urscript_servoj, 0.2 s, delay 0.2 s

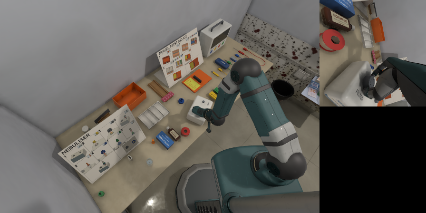R joints -20 59 129 -56 -45, 482 141 902, 43 -30 -85, 58 82 1, 19, tips 16 22 124, 16 67 125, 7 45 63. Torso joints 818. Base. Camera -32 446 1904, 50 -4 -87, -8 -100 1
servoj([-0.3516, 1.0373, 2.2543, -0.9825, -0.7906])
rq_move(204)
set_thumb([0.016, 0.022, 0.124])
set_index([0.016, 0.067, 0.125])
set_middle([0.007, 0.045, 0.063])
set_torso([0.818])
set_base([0.000, 0.000, 0.0000])

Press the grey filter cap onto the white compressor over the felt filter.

servoj([-0.3507, 1.0669, 2.2331, -0.9897, -0.7906])
rq_move(245)
set_thumb([0.017, 0.040, 0.120])
set_index([0.018, 0.050, 0.120])
set_base([0.000, 0.000, -0.0001])
